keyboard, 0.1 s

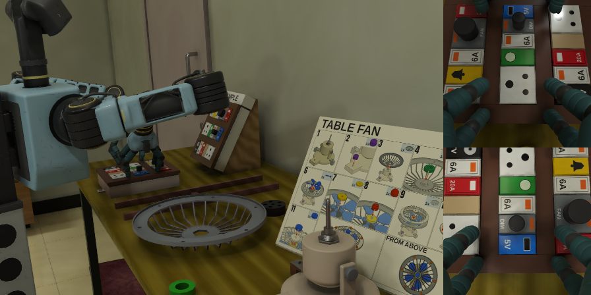R -268 406 1517, -17 91 38, 91 0 41, 75, tips 19 -46 131, 19 45 131, -19 45 131, -19 -45 131. L -323 404 1644, 22 83 -51, -92 0 -40, 53, tips 19 34 131, 19 -36 131, -19 -38 132, -19 37 131. Base. Camera 481, -1 23 97, 100 6 0

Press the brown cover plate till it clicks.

R> d4 r11 s7 z3 L> d4 r10 s2 x20 thumb 0 -6 0 index 0 6 0 middle 0 4 0 ring 0 -5 0
